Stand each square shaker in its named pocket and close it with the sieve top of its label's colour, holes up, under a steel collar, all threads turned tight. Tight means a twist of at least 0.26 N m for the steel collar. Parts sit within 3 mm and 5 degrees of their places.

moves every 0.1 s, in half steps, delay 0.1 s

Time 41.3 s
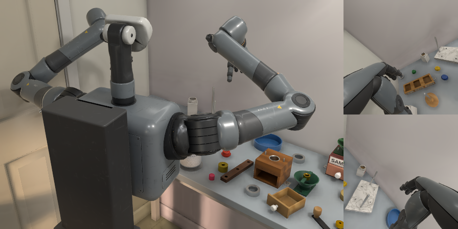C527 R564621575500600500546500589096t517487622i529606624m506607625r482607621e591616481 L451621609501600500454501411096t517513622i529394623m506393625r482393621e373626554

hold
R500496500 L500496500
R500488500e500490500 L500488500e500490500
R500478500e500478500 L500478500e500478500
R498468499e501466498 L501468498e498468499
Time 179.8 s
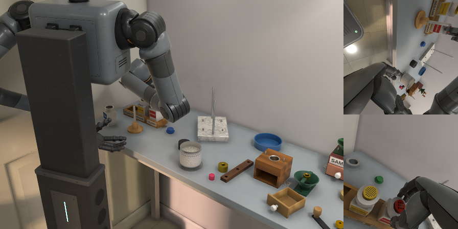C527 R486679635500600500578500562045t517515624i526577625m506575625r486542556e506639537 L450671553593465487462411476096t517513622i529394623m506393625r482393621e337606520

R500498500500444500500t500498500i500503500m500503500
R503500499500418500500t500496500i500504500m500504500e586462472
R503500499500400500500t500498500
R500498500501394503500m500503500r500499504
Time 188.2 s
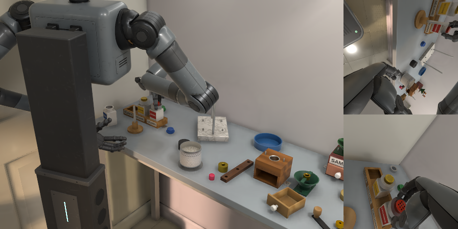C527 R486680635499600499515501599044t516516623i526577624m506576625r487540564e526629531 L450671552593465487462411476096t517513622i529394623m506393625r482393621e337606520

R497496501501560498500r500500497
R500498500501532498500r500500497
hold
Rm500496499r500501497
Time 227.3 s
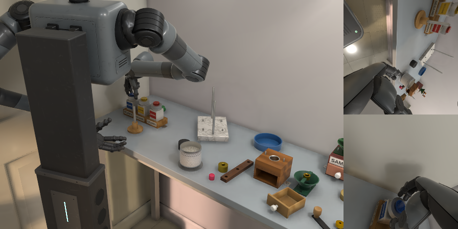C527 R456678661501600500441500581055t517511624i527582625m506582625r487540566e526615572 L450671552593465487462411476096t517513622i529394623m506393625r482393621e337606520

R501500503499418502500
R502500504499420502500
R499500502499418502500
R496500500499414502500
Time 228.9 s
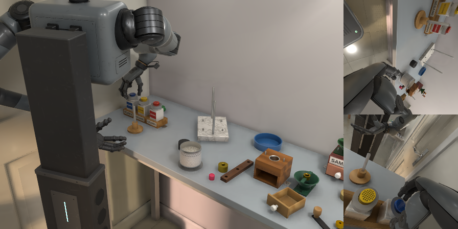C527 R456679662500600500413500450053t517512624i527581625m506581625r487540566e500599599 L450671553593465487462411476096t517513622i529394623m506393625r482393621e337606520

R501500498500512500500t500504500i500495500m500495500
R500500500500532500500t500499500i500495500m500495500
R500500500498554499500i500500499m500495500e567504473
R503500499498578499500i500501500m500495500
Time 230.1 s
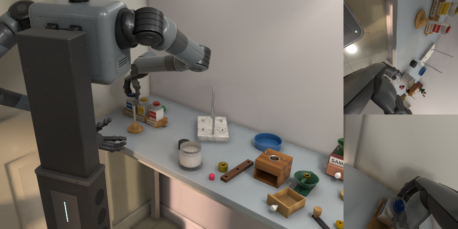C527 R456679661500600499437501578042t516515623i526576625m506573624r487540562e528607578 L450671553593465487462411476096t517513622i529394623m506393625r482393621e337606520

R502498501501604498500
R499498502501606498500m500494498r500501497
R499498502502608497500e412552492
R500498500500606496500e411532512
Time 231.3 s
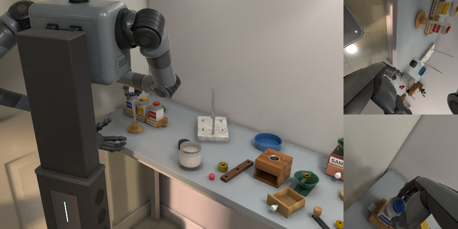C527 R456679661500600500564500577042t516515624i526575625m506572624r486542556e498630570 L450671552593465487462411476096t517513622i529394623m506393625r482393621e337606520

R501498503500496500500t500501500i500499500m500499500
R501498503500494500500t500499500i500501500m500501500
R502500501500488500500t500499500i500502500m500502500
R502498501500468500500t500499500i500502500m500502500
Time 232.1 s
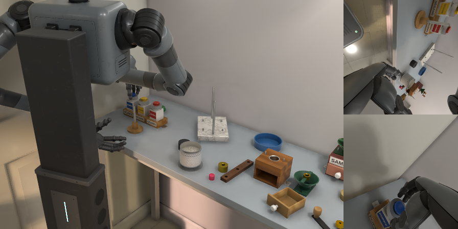C527 R456679662501600500519500598053t516510624i527581625m506579625r487542558e509628569 L450671552593465487462411476096t517513622i529394623m506393625r482393621e337606520

R499498502499394502500t501501500r500499506
R497498501501400503500t500502500r500499505
R498500499501402503500r500500504
R500500500499410502500
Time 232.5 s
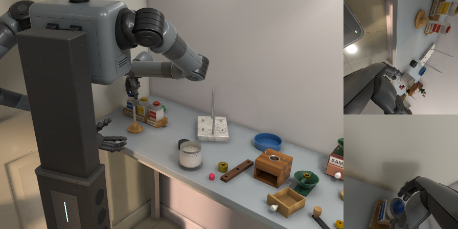C527 R456679662501600500445500584055t517511624i527582625m506582625r487540565e525615573 L450671553593465487462411476096t517513622i529394623m506393625r482393621e337606520

R501500503499420502500r500500501
R501500503499424502500r500500501
R499500502499420502500
R497500501499416502500
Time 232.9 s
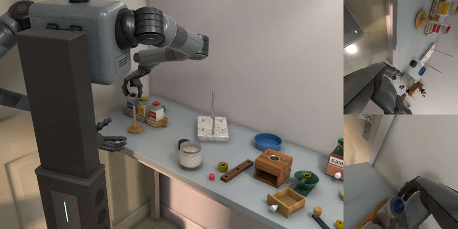C527 R457679662501600500407501538054t517511624i527582625m506582625r487540566e527598585 L450671553593465487462411476096t517513622i529394623m506393625r482393621e337606520

R494500499499410502500
R494502499499402502500
R495502497499406502500
R495502497497426501500
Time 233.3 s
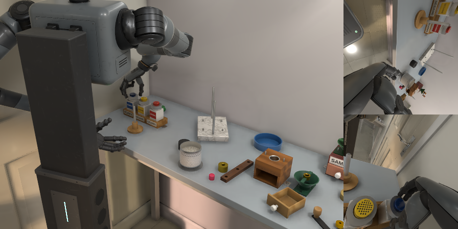C527 R456679662500600501404500471054t517511624i527582625m506582625r487541567e512599595 L450671552593465487462411476096t517513622i529394623m506393625r482393621e337606520

R495500497498452499500
R498500496498478499500
hold
hold
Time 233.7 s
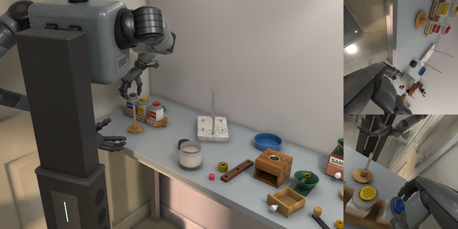C527 R455679662500600500417500444054t517511624i527582625m506582625r487541567e496598601 L450671553593464487462411476096t517513622i529394623m506393625r482393621e337606520

hold
R500500500500502500500t500505500i500495500m500495500
R500498500500504500500
R504498498500508500500i500495500m500495500
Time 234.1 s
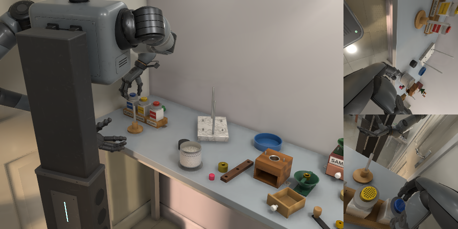C527 R456679662500600500416500445050t517513624i527580625m506580625r487541567e496598600 L450671553593465487462411476096t517513622i529394623m506393625r482393621e337606520

R504500498500512500500t500499500i500495500m500495500
R503500499500530500500t500499500i500499500m500495500e550502486
R500500500500552500500m500495500
R503500499500576500500t501503500i500499500m500500499
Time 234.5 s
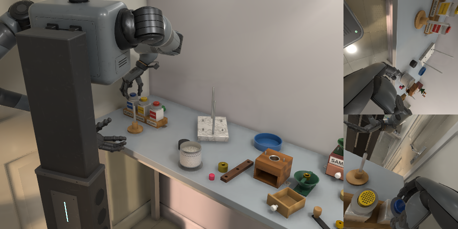C527 R456679662500600500408500460046t516513624i526577625m506574625r487541567e502598599 L450671553593465487462411476096t517513622i529394623m506393625r482393621e337606520

R504500500500592500500t501508499i500496499m500499499r500500498e599500452
R504500500500592500500t501510499i500495499m500498499r500500497
R501500498500582500500t501508499m500496499
R499500497500578500500t501508499m500495499r500500497e550500462
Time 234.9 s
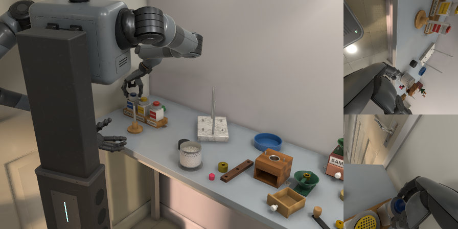C527 R457680662501600500402501522044t516515623i526577624m506575624r487541564e521598590 L450671552593465487462411476096t517513622i529394623m506393625r482393621e337606520

R498500499500576500500r500500497e535530453
R498500499502574501500i500494499
R500498500502580501500r500500497
R500498500502590501500
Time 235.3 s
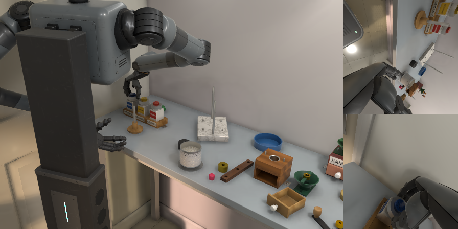C527 R457680662501600499429501571043t516515623i526576624m506574624r487541561e529603581 L450671553593465487462411476096t517513622i529394623m506393625r482393621e336606520

R499498502501598498500
R501498503501602498500i500495500r500501497
R499496502501602498500
R499498502501602498500
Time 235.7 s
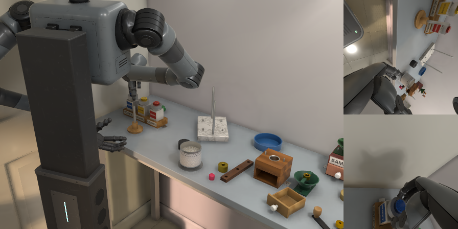C527 R457680662499600499492501600044t516515623i526576625m506574624r487541558e521621570 L450671552593465487462411476096t517513622i529394623m506393625r482393621e336606520

R502498501502588497500e421534504
R500498500502566497500m500497499r500501499e444512516
R500498500501540498500
hold
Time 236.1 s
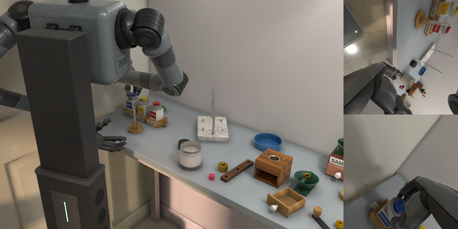C527 R456679662500600500547500588043t516515623i526576625m506574624r487542556e506628570 L450671552593465487462411476096t517513622i529394623m506393625r482393621e337606520

R502498501498504499500
hold
R500498500
R500498500501504498500
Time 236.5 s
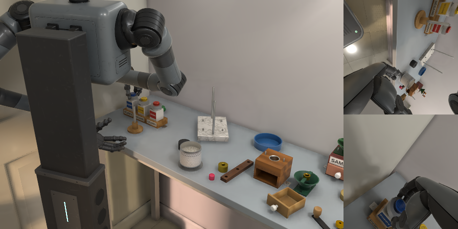C527 R457679662500600499551501586043t516515623i526576625m506574624r486543556e504628571 L450671553593465487462411476096t517513622i529394623m506393625r482393621e337606520

R500498500501524498500e482500508
R499500497500546500500
R499500497500552500500
R497498498500546500500
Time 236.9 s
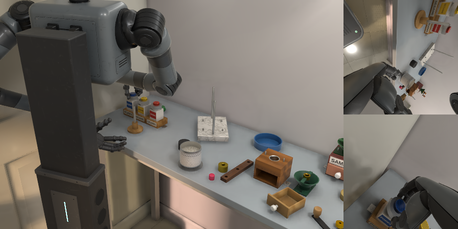C527 R457679661500600500569500573043t516515623i526576625m506574624r486543556e499629572 L450671553593465487462411476096t517513622i529394623m506393625r482393621e337606520

R497498498500530500500
hold
hold
hold
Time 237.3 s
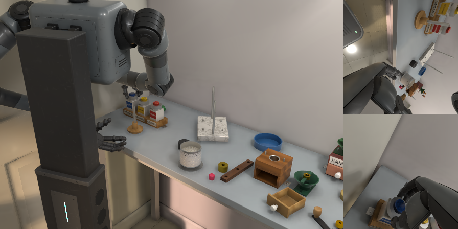C527 R456679661500600500581500559043t516515623i526576625m506574624r486543556e492629574 L450671553593465487462411476096t517513622i529394623m506393625r482393621e337606520

hold
Rt503508499m500497500
Rt501504500i500497500m500498500
R500500500500496500500t500501500i500499500m500499500
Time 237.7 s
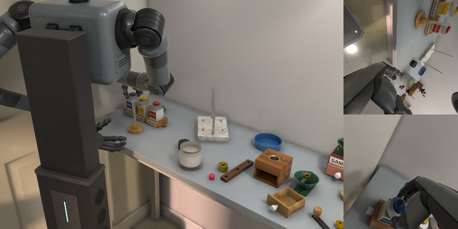C527 R456679661500600500580500559043t517515623i526576625m506574624r486543556e492629574 L450671553593465487462411476096t517513622i529394623m506393625r482393621e337606520

R500500500500494500500t499499500i500501500m500501500
R501498498500494500500t499499500i500502500m500502500
R500498500500484500500t500498500i500502500m500503500
R500500500500466500500t500497500i500503500m500503500
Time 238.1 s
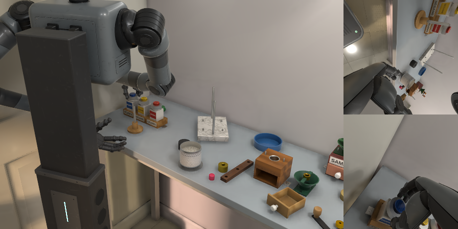C527 R456679661500600500577500563047t516513623i526578625m506575625r486543556e493629573 L450671553593465487462411476096t517513622i529394623m506393625r482393621e337606520

R502500501500446500500t500496500i500504500m500503500e561494487
R502500501500426500500t500499500m500504500r500499503
R503500499499424502500t501500500m500504500r500498506
R501500498501440503500t501501500r500497507e562482490
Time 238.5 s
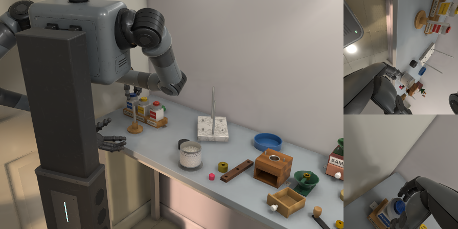C527 R456679661501600500543500590054t516510623i527582625m506580625r487542558e504628571 L450671553593465487462411476096t517513622i529394623m506393625r482393621e337606520

R500498500502460501500r500499506
R499500502r500500505
R497500501
R498500499499500502500
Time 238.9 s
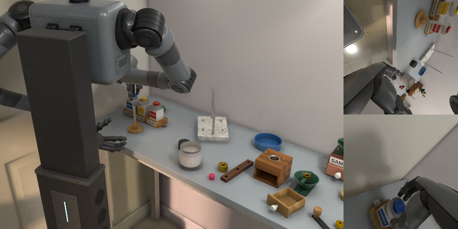C527 R456679661500600500520500598054t517511623i527582625m506582625r487540565e513625570 L450671553593465487462411476096t517513622i529394623m506393625r482393621e337606520

hold
hold
R502500501
Rt500503500i500498500m500498500
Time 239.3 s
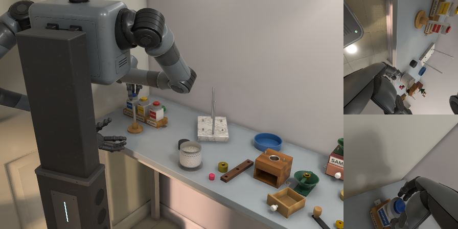C527 R456679661500600500520500598054t517511623i527582625m506582625r487540566e513625569 L450671552593465487462411476096t517513622i529394623m506393625r482393621e337606520

R499500502500502500500t500505500i500495500m500495500
R500502500500504500500t500505500
R500504500500508500500t501500500i500495500m500495500
R498504499500512500500t500499500i499494500m500495500
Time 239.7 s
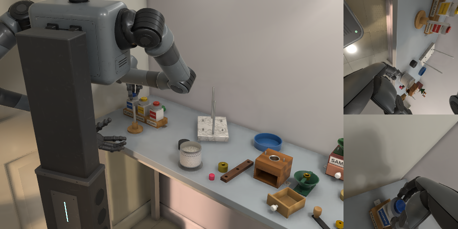C527 R456679661500600500522500598047t516514624i526578625m506577625r487540566e513625569 L450671553593465487462411476096t517513622i529394623m506393625r482393621e337606520

R498502499500524500500i500499500m500495500
R500502500500540500500t500502500i500499500m500500499
R500502500498558499500t501507499i500498499m500499499r500500499
R498500499499572497500t501510499i500496499m500499499r500500497e429510518
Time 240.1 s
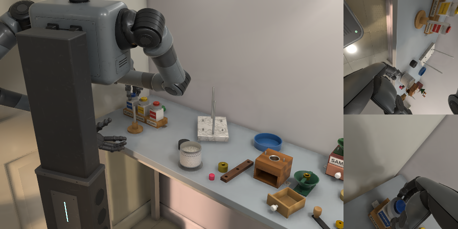C527 R456680661499600500544500590046t516513624i526576625m506575624r487540566e508628570 L450671553593465487462411476096t517513622i529394623m506393625r482393621e337606520

R498498499499564497500m500497500
R500498500501546498500i500494500m500496500r500500497
R500498500500526500500r500500497
hold
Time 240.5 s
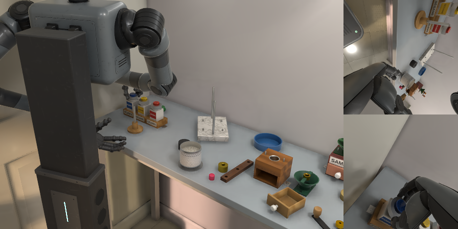C527 R456680661500600500576500565044t516515623i526576625m506575625r487540563e495629573 L450671553593464487462411476096t517513622i529394623m506393625r482393621e337606520

Rt502508500i500495499r500500497
hold
Rt501507500i500496499m500497499
R500500500500498500500t500503500i500499500m500499500r500500501
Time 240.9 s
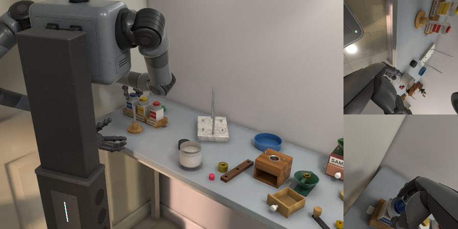C527 R456680661500600500577500563044t516515624i526575625m506574625r487540560e493629573 L450671553593465487462411476096t517513622i529394623m506393625r482393621e337606520

R500500500500496500500t500500499i500501500m500501500
R500500500500494500500t500499499i500501500m500502500
R500500500500490500500t500498500i500502500m500502500
R500500500500474500500t500497500i500502500m500502500
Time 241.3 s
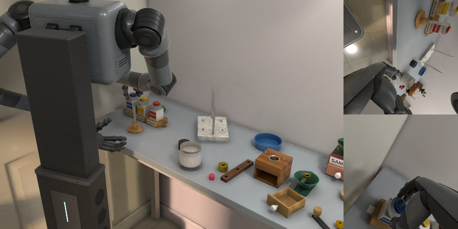C527 R456680661500600500575500566047t516513623i526577625m506576625r487540561e494629573 L450671553593465487462411476096t517513622i529394623m506393625r482393621e337606520

R500500500500456500500t500496500i501505500m500505500r500500501
R502500501500436500500t500498500m500505500r500500503e569490485
R503500499502422501500t501500500r500500504
R503498499501430503500r500500504
